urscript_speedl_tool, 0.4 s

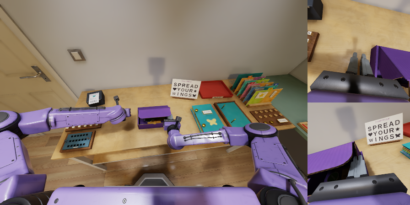R 103 583 387, -5 25 97, 100 8 3, 2. L -190 578 396, -5 80 60, 100 -2 10, 13. Base. Head 0 50. Camera 1501, 0 77 64, 100 0 0

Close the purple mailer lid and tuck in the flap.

speedl(in_tool([0.000, 0.000, 0.000, 0.00, 0.00, 0.00]), a=5) # right
rq_move(255) # right
speedl(in_tool([0.099, 0.103, 0.008, -0.82, -0.99, -0.21]), a=5) # left
rq_move(220) # left
set_base([0.000, 0.000, 0.000])
set_head([0.00, 0.00])
